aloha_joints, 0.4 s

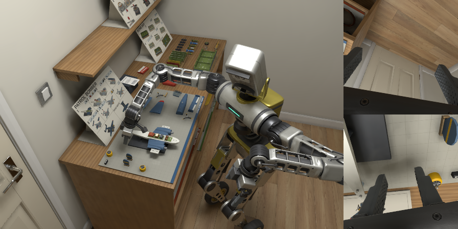R joints 95 54 -109 88 -103 72 -102, 530 -359 83, 21 -19 -96, 66 75 0, 42. L joints -8 107 29 127 111 -76 14, 359 282 272, 29 -17 -94, 50 86 0, 110. Torso joints 387. Base. Camera 854 702 1228, -37 -64 -67, -85 53 -3
[-0.139, 1.868, 0.506, 2.225, 1.939, -1.327, 0.250, 1.00, 1.663, 0.947, -1.894, 1.531, -1.795, 1.259, -1.779, 0.38, 0.387, 0.000, 0.000, 0.000]

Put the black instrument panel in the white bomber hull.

[-0.140, 1.867, 0.505, 2.226, 1.938, -1.327, 0.250, 1.00, 1.605, 0.836, -1.898, 1.326, -1.835, 1.256, -1.593, 0.38, 0.387, 0.000, 0.000, 0.000]
